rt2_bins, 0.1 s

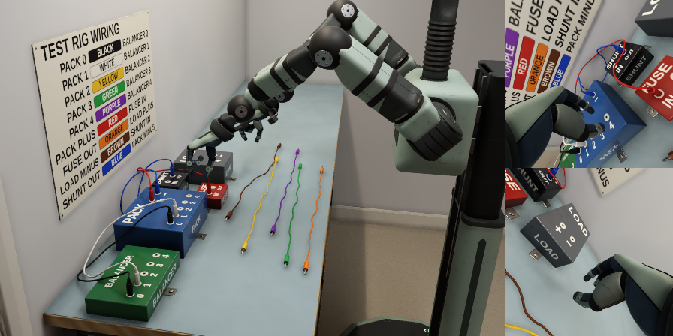R 553 -152 116, 1 -21 -98, 99 -14 4, 13, tips 12 21 104, 13 57 105, 5 37 63, -8 34 56. L 626 177 135, 5 22 -98, -100 -6 -6, 12, tips 13 -22 105, 13 -57 105, 5 -37 63, -8 -34 56. Base. Camera 264 1348 678, 17 -90 -40, -98 -19 1

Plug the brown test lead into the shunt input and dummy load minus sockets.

0 123 107 125 115 130 130 214 128 128 128 128 128 128 128 128 128 128 128 128 120 125 123 142 129 124 215 128 128 128 128 128 128 128 128 128 128 128 128 128 128 128
